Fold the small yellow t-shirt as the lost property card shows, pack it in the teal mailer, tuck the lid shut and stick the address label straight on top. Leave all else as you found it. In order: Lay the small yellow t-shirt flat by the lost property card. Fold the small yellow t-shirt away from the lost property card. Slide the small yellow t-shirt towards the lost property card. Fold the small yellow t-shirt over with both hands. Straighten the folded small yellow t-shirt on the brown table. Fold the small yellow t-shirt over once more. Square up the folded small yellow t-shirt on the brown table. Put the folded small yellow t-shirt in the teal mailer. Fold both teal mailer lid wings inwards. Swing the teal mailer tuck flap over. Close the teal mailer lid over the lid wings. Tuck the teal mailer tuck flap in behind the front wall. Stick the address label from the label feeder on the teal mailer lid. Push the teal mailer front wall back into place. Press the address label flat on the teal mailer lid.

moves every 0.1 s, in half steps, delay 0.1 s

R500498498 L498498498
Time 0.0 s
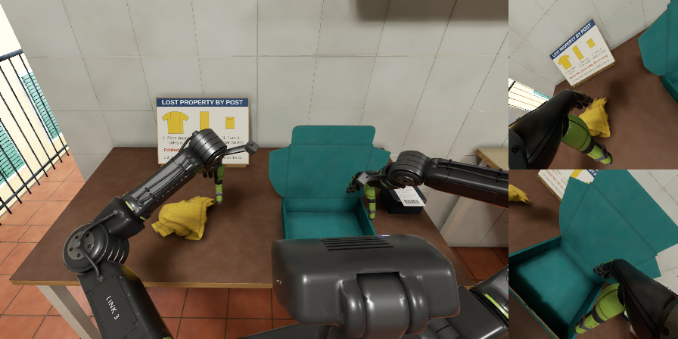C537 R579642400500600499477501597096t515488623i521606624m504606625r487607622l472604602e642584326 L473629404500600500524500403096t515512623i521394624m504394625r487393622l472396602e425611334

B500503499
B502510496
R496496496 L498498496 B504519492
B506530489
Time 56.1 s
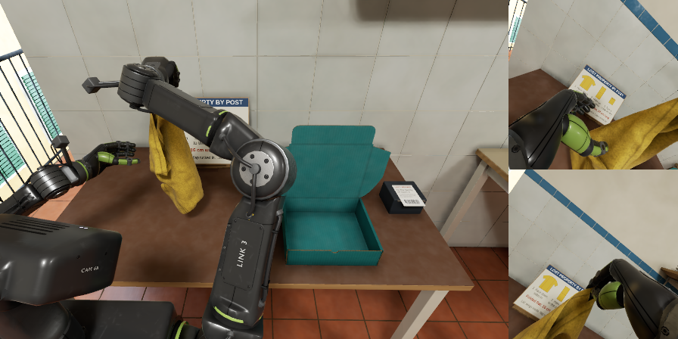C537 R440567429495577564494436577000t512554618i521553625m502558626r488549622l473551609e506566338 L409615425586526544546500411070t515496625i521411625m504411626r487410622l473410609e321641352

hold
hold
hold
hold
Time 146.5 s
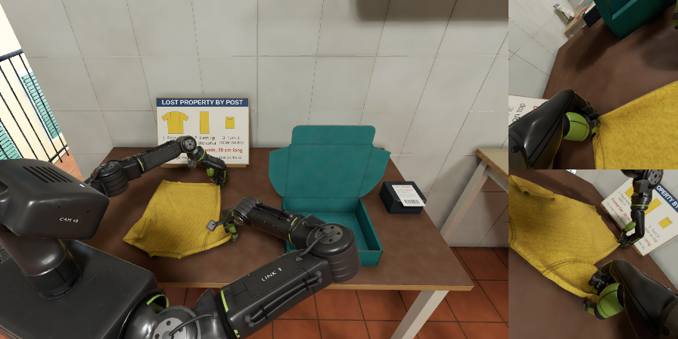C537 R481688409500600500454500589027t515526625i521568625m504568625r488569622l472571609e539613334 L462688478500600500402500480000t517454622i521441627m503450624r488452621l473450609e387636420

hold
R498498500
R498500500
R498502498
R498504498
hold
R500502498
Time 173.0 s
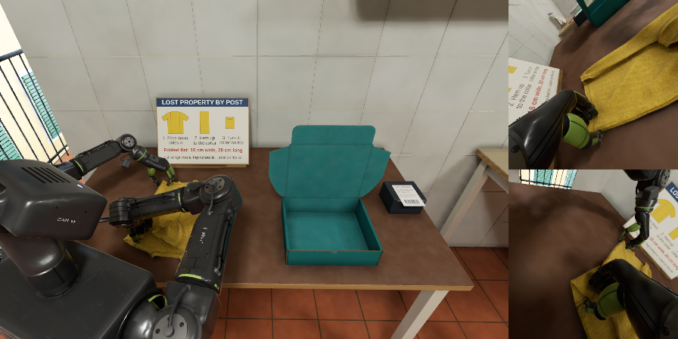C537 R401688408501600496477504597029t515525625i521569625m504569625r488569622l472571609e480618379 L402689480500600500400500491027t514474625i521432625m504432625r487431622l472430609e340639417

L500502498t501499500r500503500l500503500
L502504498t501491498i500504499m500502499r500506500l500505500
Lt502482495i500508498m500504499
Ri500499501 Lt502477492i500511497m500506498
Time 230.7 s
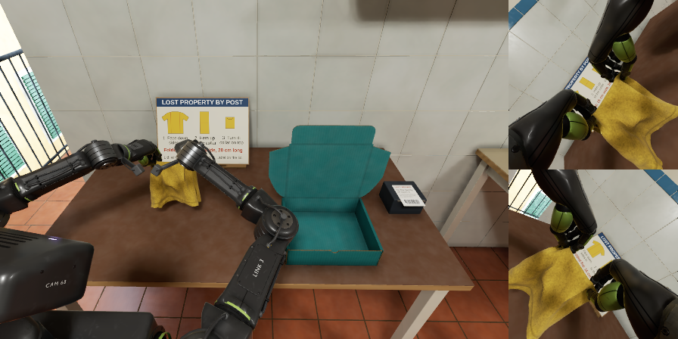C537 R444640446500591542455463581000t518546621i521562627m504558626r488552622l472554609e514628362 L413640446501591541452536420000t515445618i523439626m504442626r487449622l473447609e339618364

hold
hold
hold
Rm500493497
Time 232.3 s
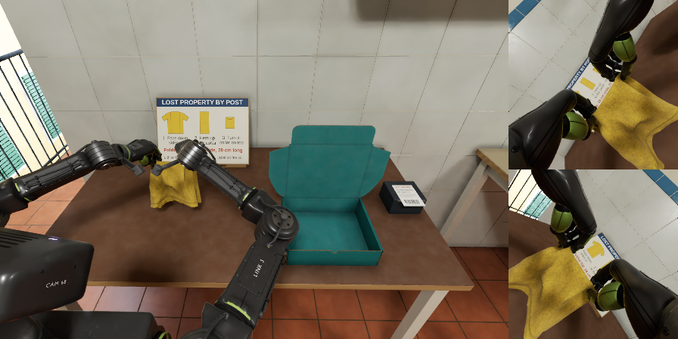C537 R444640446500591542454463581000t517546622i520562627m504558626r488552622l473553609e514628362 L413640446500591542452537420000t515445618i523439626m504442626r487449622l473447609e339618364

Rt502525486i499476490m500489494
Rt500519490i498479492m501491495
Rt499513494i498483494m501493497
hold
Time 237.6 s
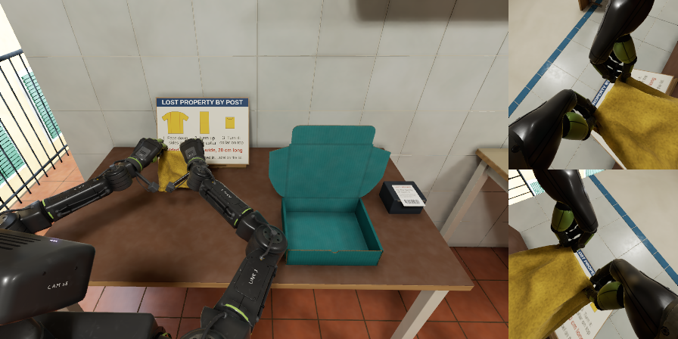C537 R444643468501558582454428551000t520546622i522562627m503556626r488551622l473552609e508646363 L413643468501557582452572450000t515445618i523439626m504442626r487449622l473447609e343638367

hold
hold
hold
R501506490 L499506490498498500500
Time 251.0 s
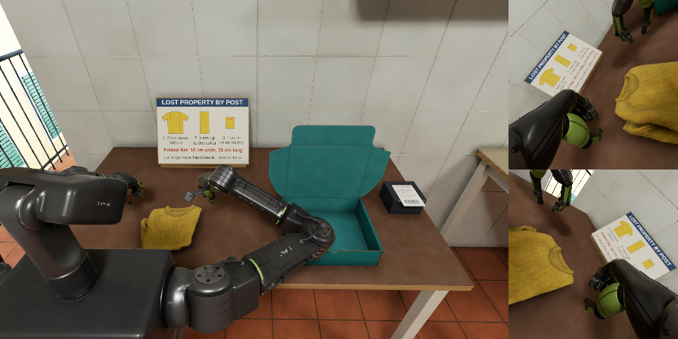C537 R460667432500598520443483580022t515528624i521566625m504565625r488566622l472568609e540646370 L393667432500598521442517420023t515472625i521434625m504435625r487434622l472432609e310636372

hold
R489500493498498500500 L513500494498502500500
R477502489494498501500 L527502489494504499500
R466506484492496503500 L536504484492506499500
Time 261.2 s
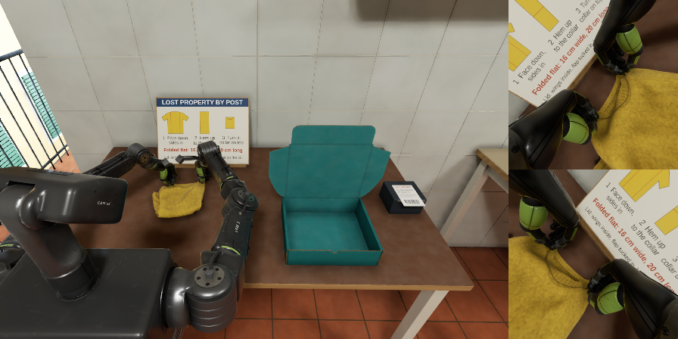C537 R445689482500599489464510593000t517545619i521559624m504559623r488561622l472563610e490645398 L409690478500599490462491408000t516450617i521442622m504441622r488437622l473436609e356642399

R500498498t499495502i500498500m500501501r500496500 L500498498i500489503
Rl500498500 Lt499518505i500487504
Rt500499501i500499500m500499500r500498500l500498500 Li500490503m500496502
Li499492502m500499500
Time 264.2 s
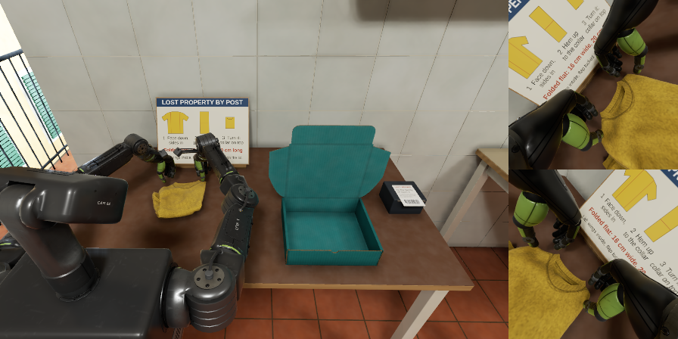C537 R445681482500599489464510593029t514524624i522569626m504569625r488569622l473570609e490641398 L409681478500599489461490408028t515474624i521432625m504432625r488431622l472430610e356638399

R500512500 L500514500
R500512498 L500512498
R500512496 L502512498
R502512496 L500514498
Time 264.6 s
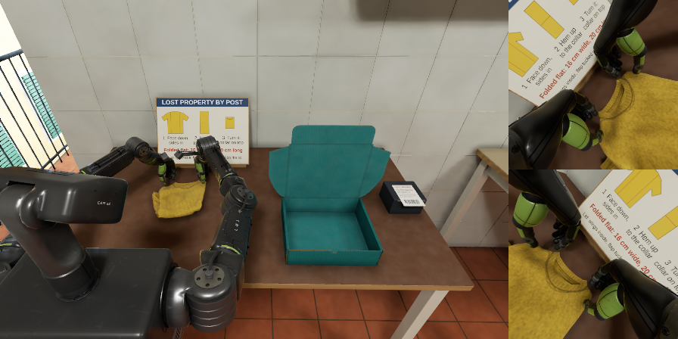C537 R445685482500599489464510593028t515525624i521568625m504569625r488569622l473570609e489642398 L409684479500599489461490408028t515475624i521432625m504432625r488431622l473430610e357639399

R502510498 L500512498
R500508498 L500510496
R500506498 L500506498
R500504496 L500504498
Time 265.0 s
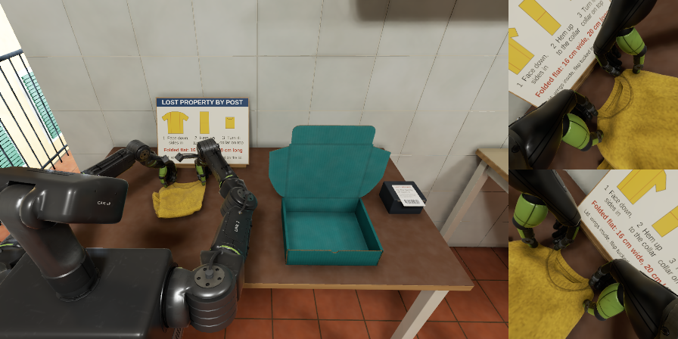C537 R445687482500599489464510593028t515525624i521568625m504569625r488569622l473570609e489644398 L410688479500599489461490408028t515475624i521432625m504432625r488431622l473430610e357641399

R500502496
hold
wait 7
L500500496
R502498496 L500502496
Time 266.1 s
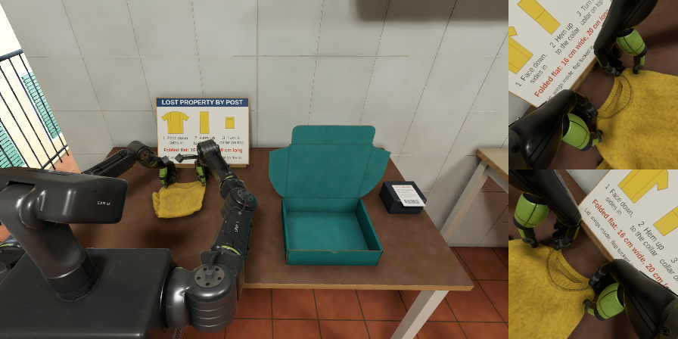C537 R445688482500599489464510593028t515525624i521568625m504569625r488569622l473570609e489644398 L410688479500599489461490408028t515475624i521432625m504432625r488431622l473430610e357641399

R502500496 L500502498
R502502496m500499500r500495500l500496500 L500502498t500499500i500501500m500501500r500505500l500505500
R500502496t501514497i500493499m500496499r500494500l500495500 L500502496t501490498i500506499m500503499r500506500l500506500
R502502496t502526491i500487496m501492497 L499502494t502481495i500510497m500505498
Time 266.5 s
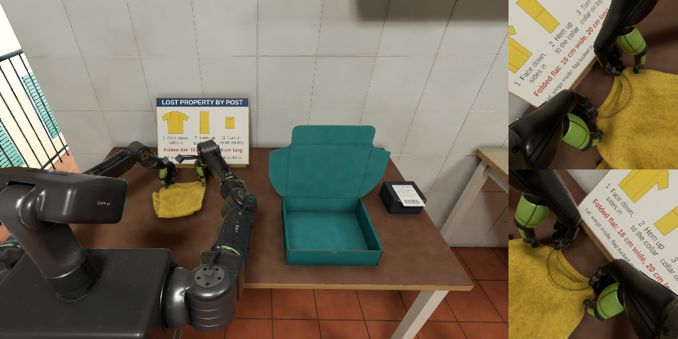C537 R445688482500599489464510593028t515525624i521568625m504569625r488568622l473570609e490645398 L410689479500599489461490408028t515474624i521432625m504432625r488432622l472430610e357642399

R502502496t503533486i499482494m501490496r500497500l500497500 L500504496t502478493i500512497m500506498r500503500
Rt502519492i499489496m500493498r500497500l500497500 Lt501487496i500507498r500502500l500502500
R500500498t501502500i500496499m500498500r500497500l500497500 L500502498t499514504i500492502m500497501r500496500l500496500
Rt500495503i500498500m500500501r500497500l500497500 L500502496i500489503m500496502
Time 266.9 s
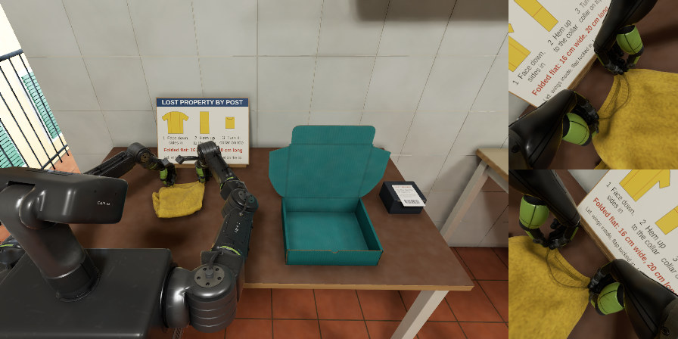C537 R445689482500599489464510593000t516548617i520558623m504560623r488563622l472565609e490645398 L409690478500599489461490408000t517454619i521443623m504438623r488438622l472436610e357642399

R500496496t500494504i500498500m500500501r500497500l500497500 L500496498i500488503
Rt500496503r500497500l500497500 Li500490503m500497502
Rt500499501i500498500m500498500l500497500 Li500492502
Rt501502500r500498500
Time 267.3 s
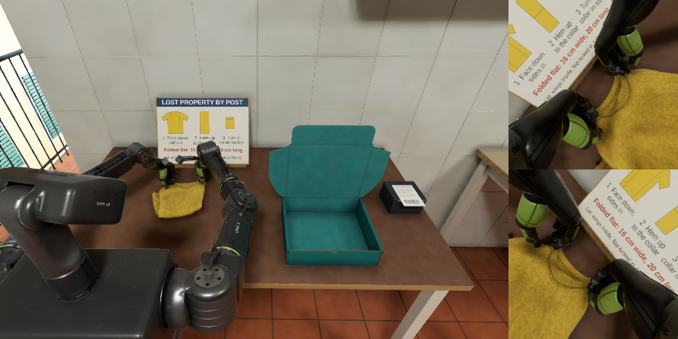C537 R445689482500599489464510593000t516543621i520557623m504560624r488559622l472561609e490645398 L409689479500599490461491408022t515471624i521434625m504434625r488433622l472432610e357642399

R500498498i500498500m500498500r500498500l500498500 L500504496m500500499
Rt500499501i500500501
Rt500498501 Lt500498500i501500500m500503499r500503500l500503500
R502500498r500498500l500499500 Lt501490497i500507498m500504499r500506500l500506500
R502500496i500499500l500498500 L500504496t502475492i500515496m500507498r500506500
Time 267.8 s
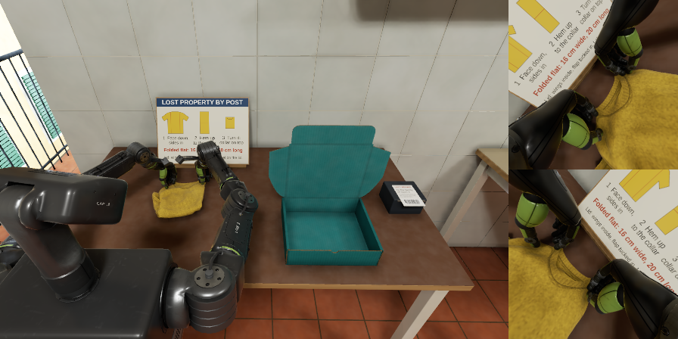C537 R445689482500599489464510593000t516543621i520556624m504558624r488556622l472558609e490645398 L409689479500599490461491408022t515471624i521433626m504435625r488435622l472433610e356642399

R501500494t500505498i500496499m500498500 L499502494t504464483i499522492m501510496
R501502494t501509496i500494498m500497499 L497500494t504467482i499519492m501510496r500502500l500502500
R501502494t502518491i500489495m500494498 L497498494t504477487i499516493m500508498r500503500l500503500
R501500494t503522488i499487494m500493497r500499500 L499498494t499518508i500496502m499496504l500503500
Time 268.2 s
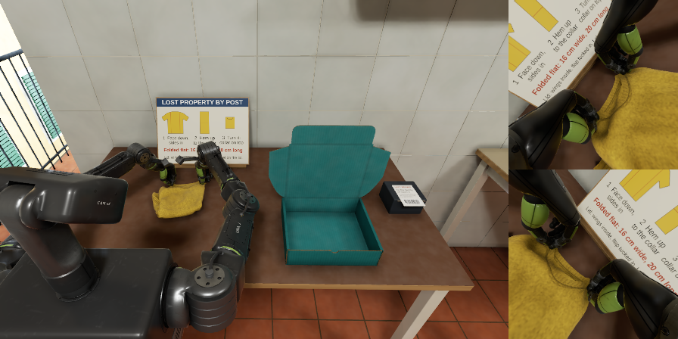C537 R445689481500599490464510593000t516545620i521554624m504556623r488554622l472556609e491646397 L409690478500599490461490408000t516448616i521443623m505444621r488440622l472438610e356643399

R501500494t505528483i499482491m501492496 L499498494t499515508i500498502m500498504
R501500494t505526484i499481491m501493497l500499500 Lt499511507i500500502m500500503r500505500l500505500
R502502496t506525484i500480491r500499500 L500500496t500501502i500501501m500504500r500505500l500506500
R502502496t507525484i501479490m500494498r500498500l500498500 L499500494t500496501i500503501m500505500r500505500l500506500
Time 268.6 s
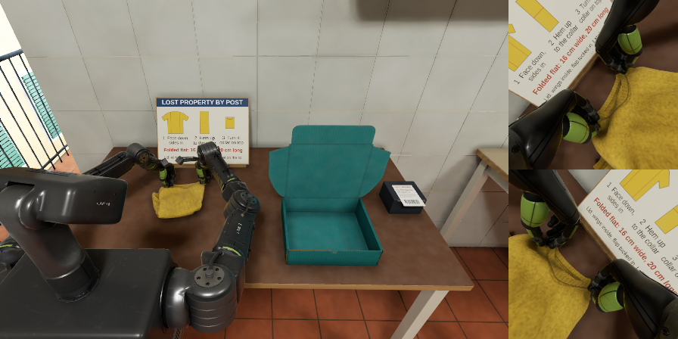C537 R445689480500599490464510593000t514551618i518556624m505552622r488554622l472556609e492646397 L409690477500599490461491408003t515461624i521443625m504443626r488444622l472442610e355643398

Ri501478490m500493498 L497502494t500495500i500504500m500505500r500506500l500507499
Rt506525484m500493497 Lt500495500i500505500m500505500r500505500
Rt506525484m500493497r500499499l500499500 L498504498t500495500i500506500m500505500r500505500
R500498498t500491506i500498501m500499503r500495500l500495500 L500498498500500500500m500505500
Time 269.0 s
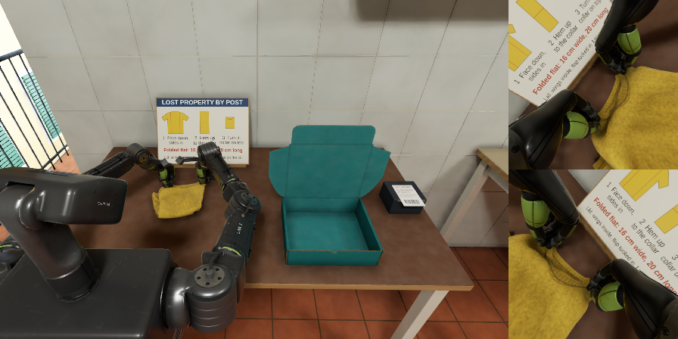C537 R445689480500599490464510593000t515552618i521555624m504551623r488552622l472554609e492646397 L409690477500599490461491408000t515457625i521447626m504449626r488451622l472450609e355643398

Rt500492506 Li500506498
Ri500496501m500498502 Lt501487496i499508497m500505498
Rt500499502i500494499m500496500 Lt502477491i498513495m501507496
Rt500500501i500492498 Lt504469486i498516493m501509495
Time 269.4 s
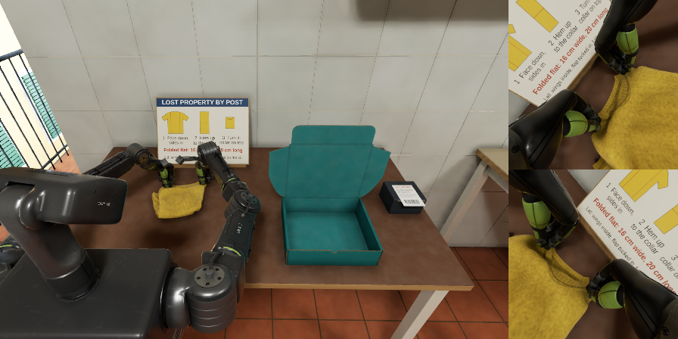C537 R445689480500599490464510593000t515547623i521555627m504549626r488547622l472549609e492646397 L409690477500599490461491408000t514456625i522449626m504452626r488453622l472451609e355643398

Rt501505498i499491497m501497498 Lt505465482i497520491m501511494
Rt503522489i498482493m501492496 Lt508454471i498528485m502514491
R500502496t506536477i497474487m501488492
R501502494t507538474i497472485m501487492 L497500494
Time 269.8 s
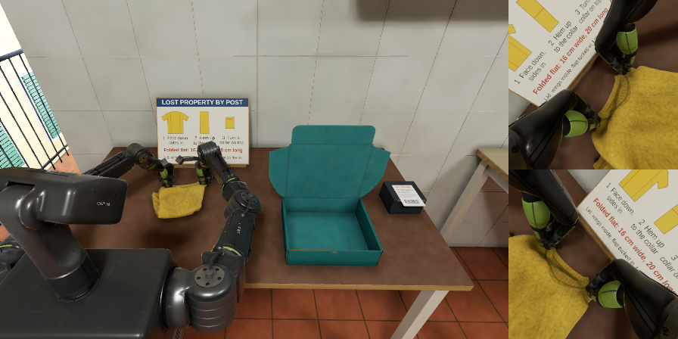C537 R445689480500599490464510593000t515548623i522554627m504548626r488547622l472549609e492646397 L409689477500599490461491408000t515452624i522448626m505452626r488453622l472451609e355643398

R503500492 L497500490t508458473i496527486
R503500490 L497502490m502514492
R503500492t507535476i496473486 L499502492
hold
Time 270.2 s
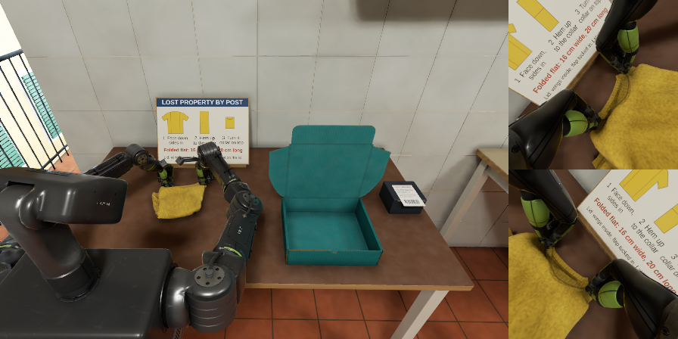C537 R446689479500599490464510593000t515551622i522553626m504547625r488547622l472549609e493647397 L408690476500599490461491408000t514450623i522449626m504452626r488453622l472451609e353643398

hold
L500504498
R500502496
L500504496
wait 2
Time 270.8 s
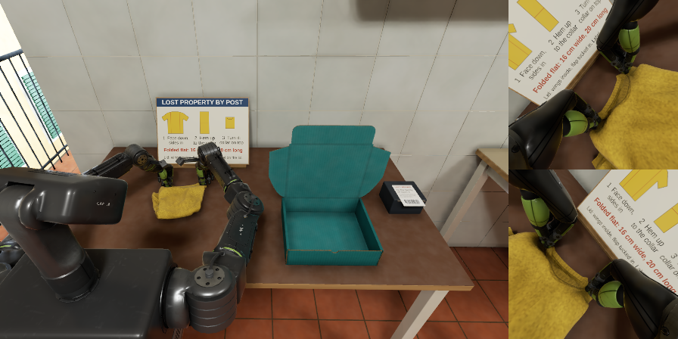C537 R446689479500599490464510593000t515551622i523552626m504547625r488547622l472549609e494647397 L408690476500600490461491408000t514450623i522449626m504452626r488453622l472451609e353643398

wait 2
R500494496500498500500 L500494496
R499484494502498500500 L499484494500504502500
R499470490504496500500 L501470492502506502500
R499460488504494500500 L503458488504506500500
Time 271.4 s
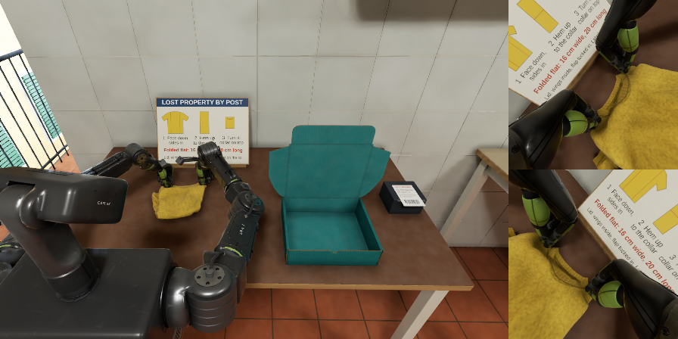C537 R446687478500600490463509592000t515551622i523552626m504547625r488547622l472549609e495647397 L408688475499599490460491409000t514450623i522449626m504452626r488453622l472451609e352643398

R498456486506494501500 L502452486506506499500
R496456486508494501500 L505454487508506499500
R496456486510494501500 L505456489510506499500
R497456488510494501500t501499500i498494498m500501499r500504500l500503500 L505458489508506499500
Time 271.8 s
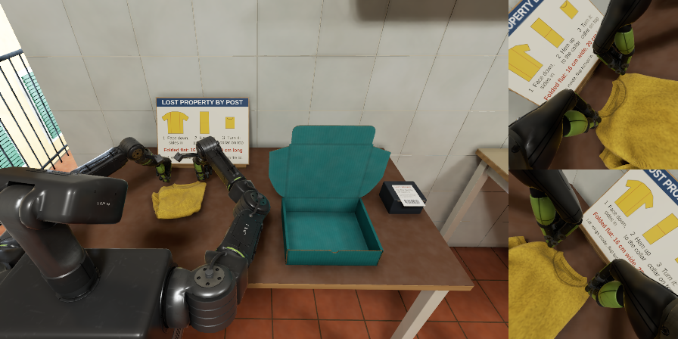C537 R445679476500600495459504591000t515551622i523552626m504547625r488547622l472549609e499645396 L409679473500600495456495410000t514450623i522449626m504452626r488453622l472451609e349640397

R499466490506496499500t500497500i499496499m499502500l501504500 L503466492506504501500t501506501i499501499m500498499r500496500l501498500
R499476492504498500500 L501478494504502502500t500508500i499500500m499497500l501497500
R499488494502498500500t500505496i499491497m499500499l500502500 L500490496i500501500
Rt500504497i499493498m499500500 Lt500498497i500505498m499500500
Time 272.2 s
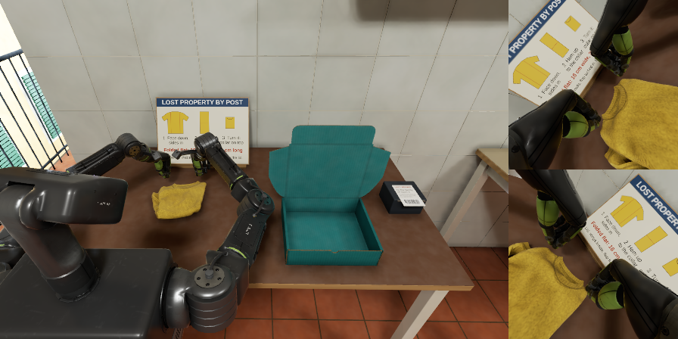C537 R445672475500600500456500590000t515547622i522553627m504548625r488551622l473553609e502644396 L410673472499600499454499411000t514454624i522446627m504451625r488450622l473449609e347638397

Rt499499500i500496499m500502501 Lt500493497i500507498
Rt499498500i500498499 Lt500496499i500502500m500501500
Rm500502501 Lt501498499m501500500
Lt501499500i500499500
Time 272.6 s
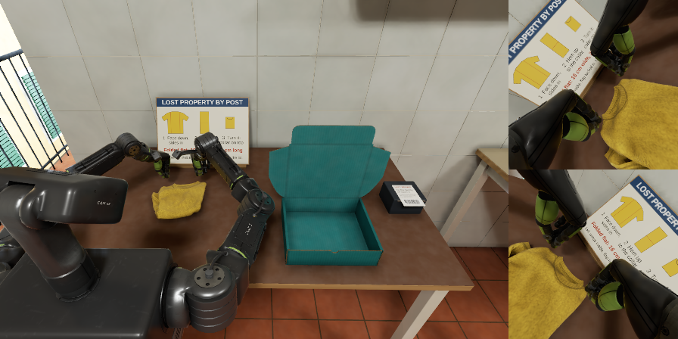C537 R445672475500600500456500590000t514546622i523552626m503548625r488551622l472553609e502644395 L410673472499600499454499411000t513456623i523450626m503450626r488449622l473448609e347638397

Rt499499500 Lt500499499
Lt500498499i500501500
Ri500501500
Lt500497499m500501500
Ri501502500m499501500 Li500501500
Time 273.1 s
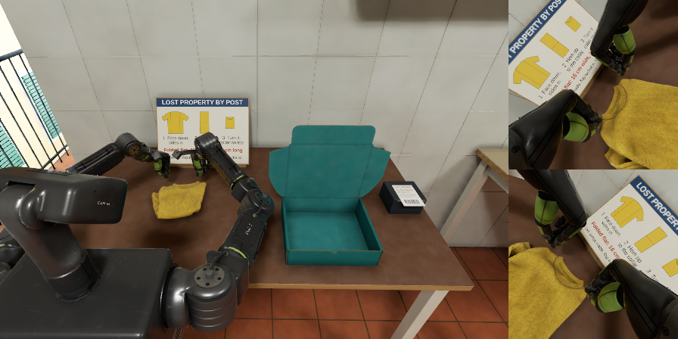C537 R445672475500600500456500590000t513544622i523550626m503549625r488551622l472553609e502644396 L410673472499600499454499411000t514457623i523449626m504450626r488449622l473448609e347638397

R500498502500502502500t500498500i501505502m499502501r500501500l500501500 L498498500500498498500t500499500i501500500m500500499r500499500l500498500
R499500508498506504500t499493501i501506502m500506501r500504500l500504500 L496500504500494496500t500504500i500497500m500496499r500496500l500496500
R500504514498508504500t499489501i501510502m500509501r500506500l500506500 L493502507499488494500t500509501i500492501m499491501r500492500l499493500
R500506516498508504500t500491501i500508501m501506500r500506500l500506500 L493504509499486494500t500507501i499493501m500495501r500495500l500495500
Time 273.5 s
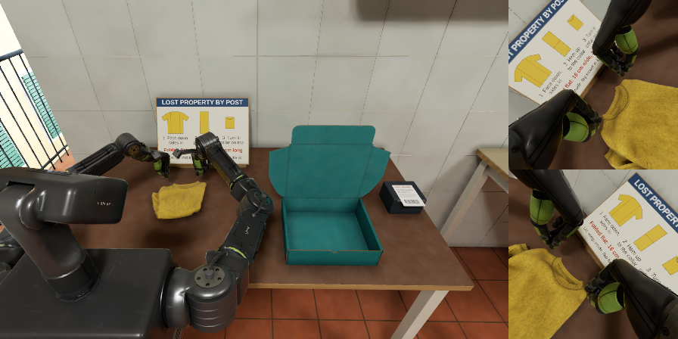C537 R445673476498600499458500591000t513540622i523554627m502553626r488553622l472555609e501644396 L409673473501600499456500410000t514458623i523449626m503448625r488447622l473445609e347638397

R502508516499510506500t501492501i500509500m501507500r500508500l500507500 L493506509499484494500t500509501i500491500m500492501r500492500l500492500
R502508514497512506500i499507500l500506500 L493510509499484492500t500503500i500492500m501497499r500497500l500496500
R501510512497512506500t501495501i499506499m500507500r500507500l500507500 L495512507497484492500t501507500i500490499m501493499r500493500l500493500
R499512508499510506500 L494512505497486494500t501502500i499495499m500498499r500498500l500497500
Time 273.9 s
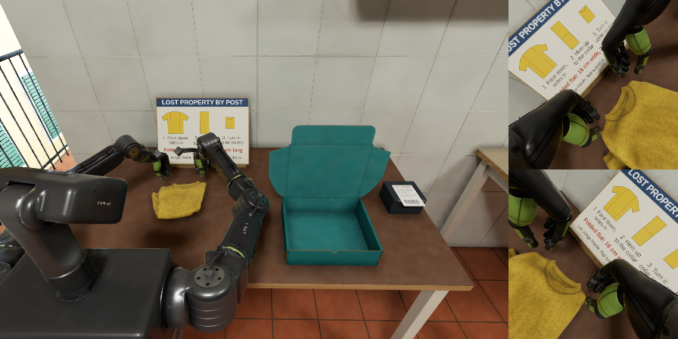C537 R445675480494600497465501594017t513531623i523564627m503561626r488561622l472563609e498644396 L408675475507600498467501406011t513467624i522441626m504440625r488439622l472437609e347640397

R500516504t501496501i499503499m500505500r500505500l500505500 L498512502500490496500t501506500i499493499m500494500r500494500l500494500
R502516502500502502500t501496500i499503499m501504499r500504500l500504500 L498516502i499496499
R502518502t501496500i499504499m501504499r500505500l500504500 L498518500t501506500i500494500m500494500r500494500l500494500e502506500
R500520500l500503500 L500520500i500496500m500495500r500496500e502504500
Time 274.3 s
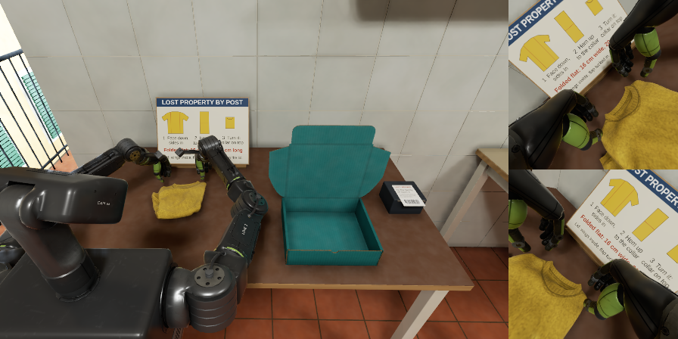C537 R445679481491600497469500595026t514526624i522567626m504567625r488567622l472569609e497645396 L407679476509600498473500404024t514473624i521434625m504434625r488433622l472431609e347642396

R500520498m500502500 L500518500
R500518498 L500518498
R500516498 L500518498
R500518498 L500520498
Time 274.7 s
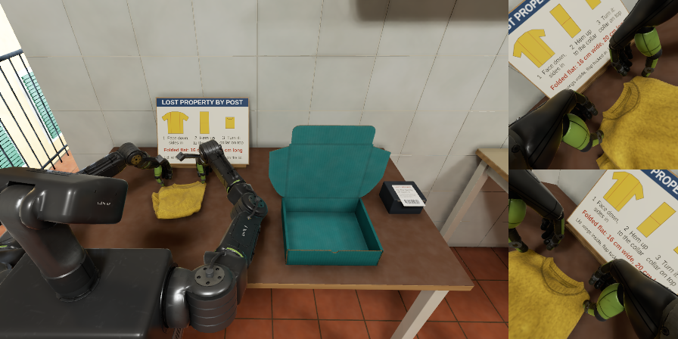C537 R445683482491600497469500595030t515524624i521570625m504570625r487570622l472572609e497648396 L407683477509600498473500404031t515476624i521430625m504430625r488430622l472428609e347643396

R500516498 L500518498
R500514498 L502514498
R500510498 L502510498
R502506498 L500508498
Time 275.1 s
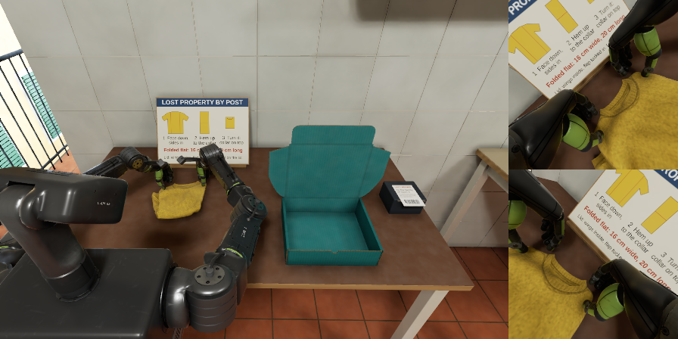C537 R445687482491600497469500595031t515524624i521570625m504570625r487570622l472572609e496650395 L407687477509600498473501404031t515476624i521430625m504430625r488430622l472428609e347645396

R502502498
hold
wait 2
R500500496 L500500498
R500502496 L502502498
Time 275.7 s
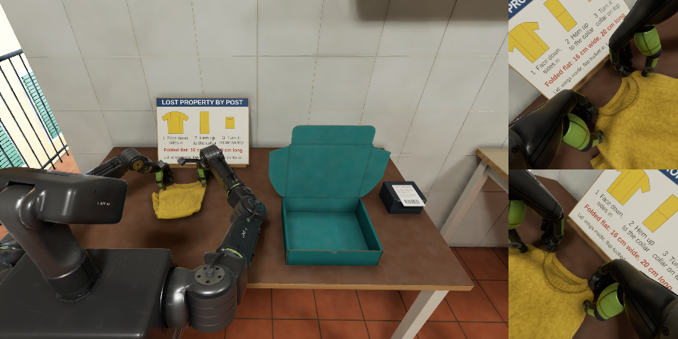C537 R445688482491600497469500595031t515524624i521570625m504570625r487570622l472572609e496650395 L407688477509600498473501404031t515476624i521430625m504430625r488430622l472428609e347646396

R500504498 L502504496
R500504498t500499501 L502504496
L500506498t500501501
R500504498t500501500i500498500m500498500r500498500l500499500 L500506498t500499501i500502500m500502500r500501500l500501500
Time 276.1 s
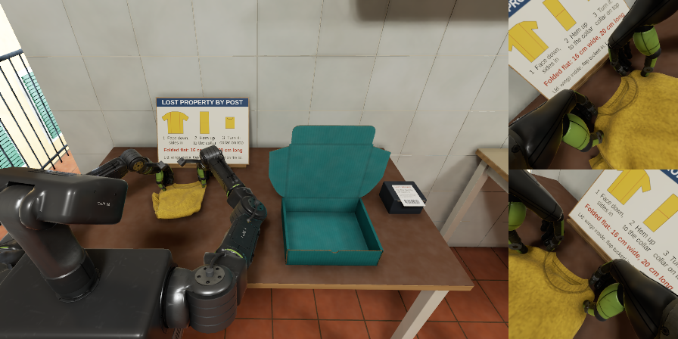C537 R445689482491600497469500595030t515524624i521570625m504570625r487570622l472572609e496651395 L407689476509600498473501404031t515475624i521430625m504430625r488430622l472428609e347646396

Rt501506499i500497500r500494500l500495500 L500506498t500494499i500503499r500505500l500505500
R500506498t500501500i500498500r500499500l500499500 Lt500499500i500502500r500501500l500501500
Rt501508499i500498500r500496500l501496500 Lt501490498i500504499m500502499r500505500l500505500
Rt500499500i500501500r500499500l501499500 Lt500500501i500501501m500502500r500501500l500501500
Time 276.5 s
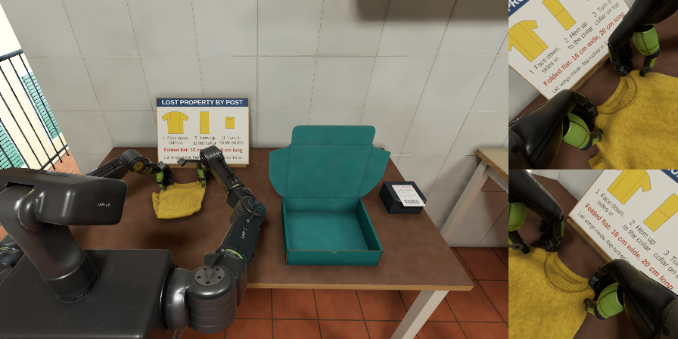C537 R445689481491600497469500595026t515527624i521568625m504568625r487567622l472569609e496651395 L407689476509600498473501404026t515473624i521433625m504432625r488433622l472431609e347646396

Rt501510498i500495499m500497499r500496500l500496500 Lt501490498i500504499m500503499r500504500l500504500
Rt502519494i499489497m500494498r500497500l500496500 L500506498t502478492i499511497m500507498r500503500l500503500
Rt502526491i499485496m500492498l500497500 L500506498t503471488i499516495m501509497r500504500l500504500
Rt501517494i499490497r500497500l500497500 Lt501484494i499509498m500506499
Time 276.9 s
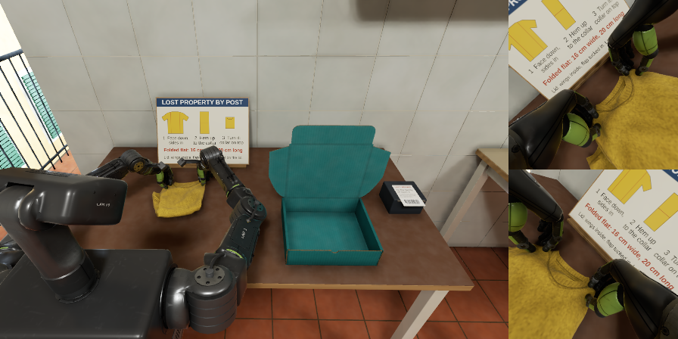C537 R445689481491600497469500595007t517540621i521560623m504564624r487563622l472565609e496651395 L407690476509600498473501404003t517457620i521441623m504437623r488437622l472435609e347647396

R500500496t500503499i500496499m500497500r500497500l500497500 Lt498520507i501491503m500495503r500496500l500496500
R500502496t499498501i500498500r500496500l500497500 L500502496t498522507m500493503r500494500
R500496498t499497502l500497500 L500498498r500494500
Lt499512502i500494501m500495501r500498500
